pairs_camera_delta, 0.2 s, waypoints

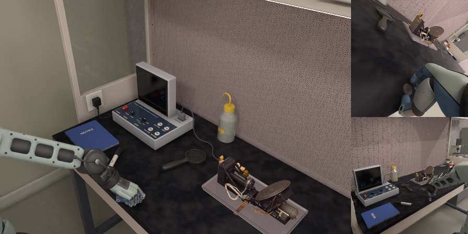R -152 289 1075, 0 83 56, 100 5 -7, 18, tips 13 18 90, 14 61 90, 5 37 62, -8 34 56, -18 33 50. Camera 837, 1 -83 -56

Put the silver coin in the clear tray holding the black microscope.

position x=+0 y=+2 z=+1 rotation rx=-0.4 ry=+0.2 rz=-0.3 grip=-8 thumb thumb_x=+1 thumb_y=+5 thumb_z=+0 index index_x=+0 index_y=-5 index_z=+1 middle middle_x=+0 middle_y=+0 middle_z=+0 ring ring_x=+0 ring_y=+0 ring_z=+0 little little_x=+0 little_y=+0 little_z=+0
